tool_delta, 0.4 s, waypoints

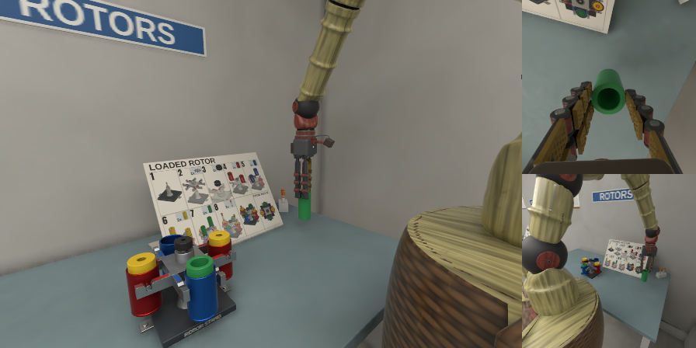R 146 205 784, 0 100 1, 53 -1 85, 43. Base. Camera 349, 0 18 98, 100 2 0

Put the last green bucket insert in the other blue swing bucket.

R542367461501500500495 B500500500
